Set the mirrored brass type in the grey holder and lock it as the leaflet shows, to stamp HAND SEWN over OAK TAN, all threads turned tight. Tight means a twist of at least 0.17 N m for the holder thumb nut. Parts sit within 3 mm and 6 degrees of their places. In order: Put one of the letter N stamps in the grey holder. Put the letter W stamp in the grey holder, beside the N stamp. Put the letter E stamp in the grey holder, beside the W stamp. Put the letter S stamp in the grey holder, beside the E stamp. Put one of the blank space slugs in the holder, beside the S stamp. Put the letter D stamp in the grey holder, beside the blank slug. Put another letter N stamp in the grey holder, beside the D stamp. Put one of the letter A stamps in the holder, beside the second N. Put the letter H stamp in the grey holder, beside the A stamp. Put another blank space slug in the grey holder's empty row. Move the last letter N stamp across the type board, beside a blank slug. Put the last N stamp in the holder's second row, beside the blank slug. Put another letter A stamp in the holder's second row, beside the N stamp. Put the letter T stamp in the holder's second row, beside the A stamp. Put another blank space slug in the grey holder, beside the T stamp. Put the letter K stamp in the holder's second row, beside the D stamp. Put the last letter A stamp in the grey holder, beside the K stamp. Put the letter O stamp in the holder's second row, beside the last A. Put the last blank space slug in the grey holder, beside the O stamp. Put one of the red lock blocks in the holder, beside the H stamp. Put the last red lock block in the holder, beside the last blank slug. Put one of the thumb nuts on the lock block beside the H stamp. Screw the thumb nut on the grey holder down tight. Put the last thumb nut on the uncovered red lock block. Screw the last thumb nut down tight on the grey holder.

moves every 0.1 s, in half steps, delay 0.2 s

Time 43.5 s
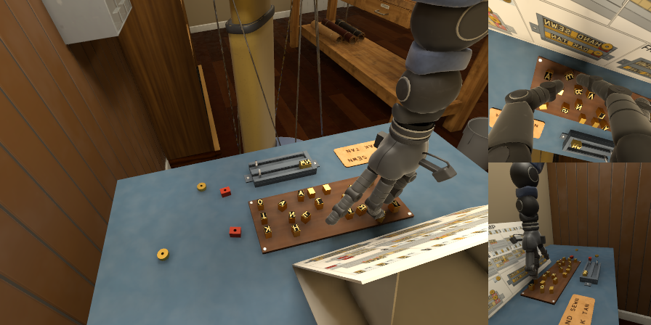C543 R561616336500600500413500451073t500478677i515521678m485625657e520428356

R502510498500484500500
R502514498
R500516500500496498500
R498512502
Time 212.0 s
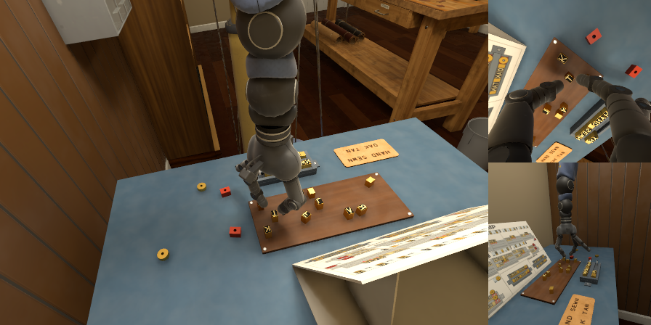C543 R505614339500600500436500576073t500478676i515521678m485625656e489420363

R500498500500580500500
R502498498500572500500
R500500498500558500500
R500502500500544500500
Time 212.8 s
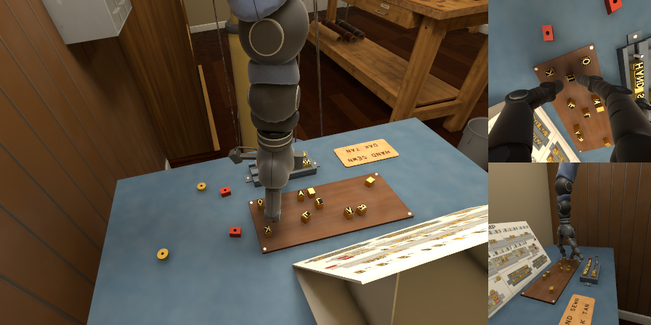C543 R506615337500600500522500598073t500478676i515521678m485625656e481424365

R500498504
hold
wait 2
R500504504500504500500
R502512504500508500500
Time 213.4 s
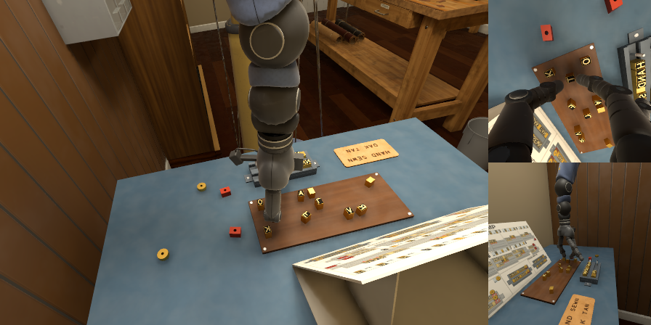C543 R506616337500600500522500598073t500478676i515521678m485625656e481425365

R502516502
R500516502
R498512502
R498510502
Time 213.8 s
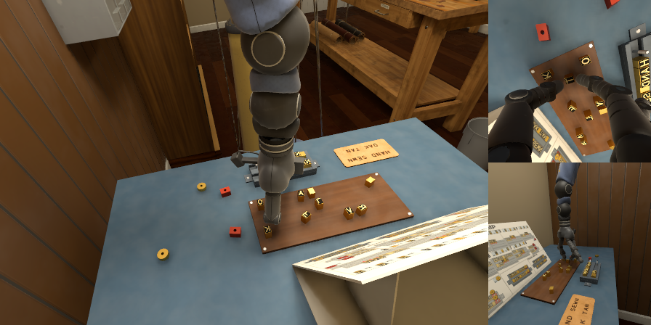C543 R506619337500600500526500597073t500478676i515521678m485625656e480428364

R500504502
R500500504
hold
hold
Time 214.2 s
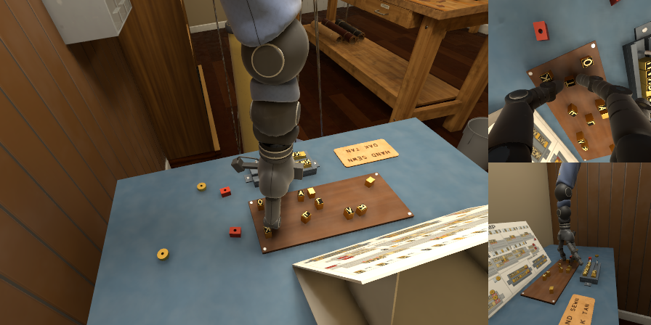C543 R506622337500600500526500597073t500478676i515521678m485625656e480431364

hold
Rt500506500i500494500
hold
hold
Rt500503500i500497500
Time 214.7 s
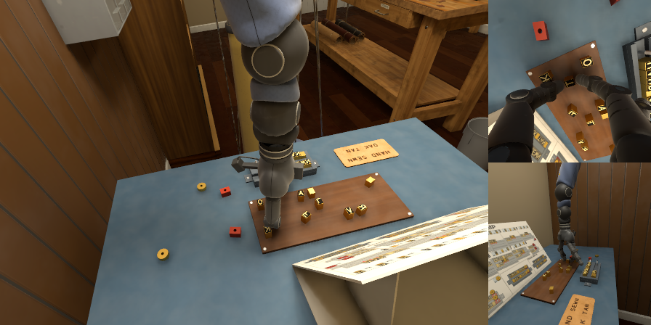C543 R506622337500600500526500597069t500480676i515518678m485625656e480431364

Rt500505500i500495500
R500498502t500506499i500493499
Rt500507499i500491498
Rt500508498i500489496
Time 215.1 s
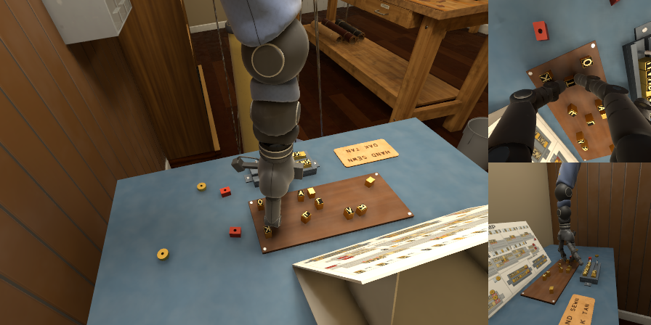C543 R506621337500600500526500597066t500483677i515517679m485625656e480431364

Rt500508497i500488495
Rt500508496i500487494
hold
hold
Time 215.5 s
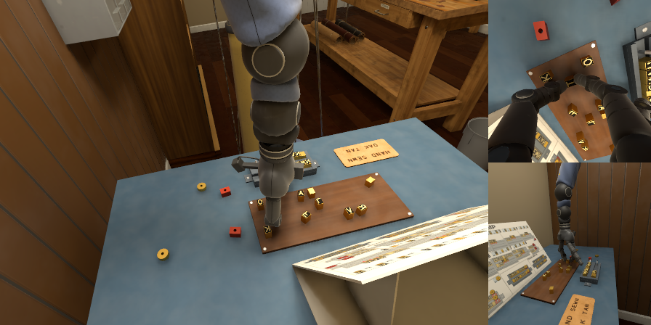C543 R506621337500600500526500597064t500484678i515516679m485625656e480431364

R500482504
R500464504
R500448504
R502440514
R509446541e515456508
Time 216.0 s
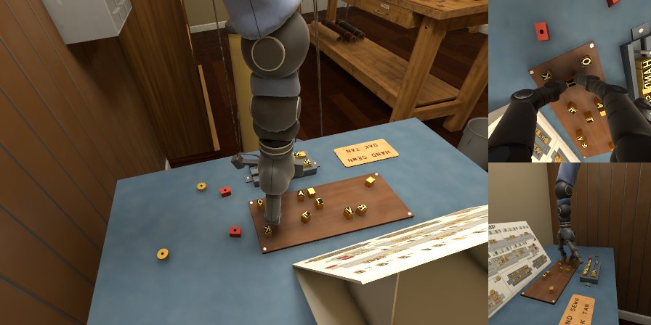C543 R506618337500600500526500597064t500484677i515516679m485625656e480427364

R517462573
R523482593
R526492602
R526496606
